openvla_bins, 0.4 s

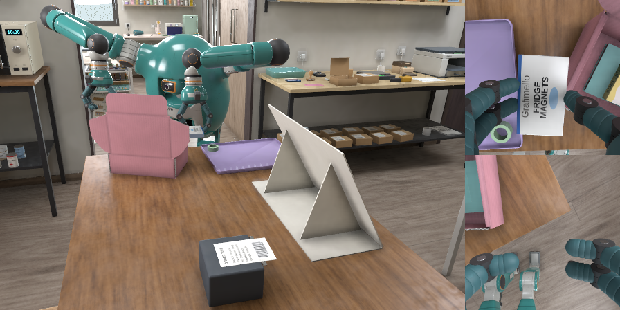R -483 -165 1361, -4 97 24, -99 -7 13, 42, tips 0 -30 129, 12 29 131, -12 29 130. L -130 -95 1295, 2 98 22, -98 6 -20, 44, tips 0 30 145, 12 -31 147, -12 -32 146. Base. Camera 545, 2 -93 -38

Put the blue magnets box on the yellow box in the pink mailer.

128 128 128 128 128 128 85 128 128 128 128 128 128 128 128 128 59 133 128 127 165 145 60 128 128 128 128 128 128 128 128 128 128 128 128
